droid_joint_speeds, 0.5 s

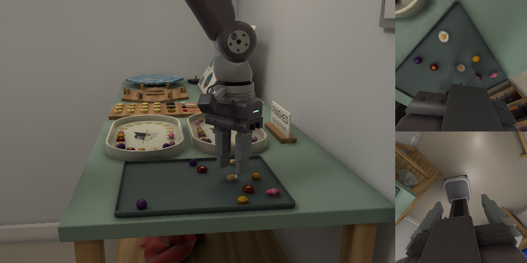R joints -17 14 15 128 0 23 17, 334 -106 234, 0 0 -100, 0 -100 0, 94. L joints 33 55 37 53 0 34 39, 455 449 38, 1 0 -100, 95 -30 0, 34. Torso joints 813. Base. Camera 708 -193 304, -43 86 -28, 89 45 -1

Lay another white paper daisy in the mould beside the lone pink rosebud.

[0.00, 0.00, 0.00, 0.00, 0.00, 0.00, 0.00, 0.00, 0.00, 0.10, -0.01, -0.06, 0.00, -0.03, 0.00, 0.64, 0.000, 0.000, 0.000, 0.000]
